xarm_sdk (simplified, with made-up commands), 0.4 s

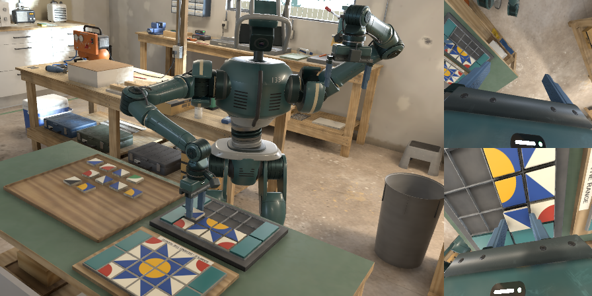R 470 -217 49, 0 0 -100, 79 -61 0, 47. L 349 242 458, 1 0 -100, 0 100 0, 110. Base. Camera 1681 -238 750, -93 7 -37, 5 100 7
right.set_servo_cartesian([470.4, -216.9, 48.8, 180.0, 0.2, 52.2])
right.set_gripper_position(365)
left.set_servo_cartesian([349.1, 241.8, 457.9, 179.9, 0.8, -180.0])
left.set_gripper_position(850)
base.move(0.0, 0.0, 0.0)

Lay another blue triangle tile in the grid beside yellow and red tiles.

right.set_servo_cartesian([470.2, -216.8, 39.1, 179.9, 0.7, 51.8])
right.set_gripper_position(328)
left.set_servo_cartesian([349.3, 241.5, 457.8, 179.9, 0.8, -180.0])
